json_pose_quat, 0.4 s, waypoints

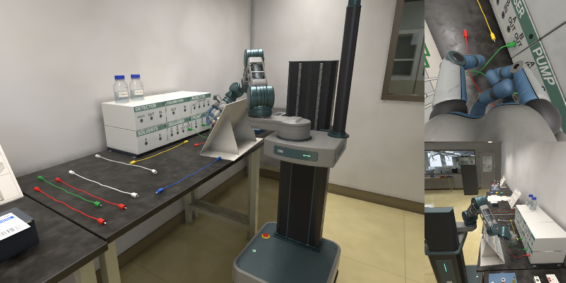R -60 -553 899, 55 -42 -72, -77 -58 -26, 10, tips 0 -41 157, 5 0 150, 0 -12 139, 23 0 98. Base. Camera 1209 359 1250, -78 -55 -29, -57 82 -2
{"arm": {"position": [-0.060, -0.553, 0.899], "rotation": [0.049, 0.809, -0.456, 0.369], "gripper": 0.010, "thumb": [0.000, -0.041, 0.157], "index": [0.005, 0.000, 0.150], "middle": [0.000, -0.012, 0.139], "ring": [0.023, 0.000, 0.098]}, "base": [0.000, 0.000, 0.000]}

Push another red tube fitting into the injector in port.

{"arm": {"position": [0.049, -0.543, 0.877], "rotation": [-0.039, 0.889, -0.260, 0.375], "gripper": 0.017, "thumb": [0.000, -0.042, 0.157], "index": [-0.009, 0.000, 0.139], "middle": [0.000, -0.006, 0.144]}}
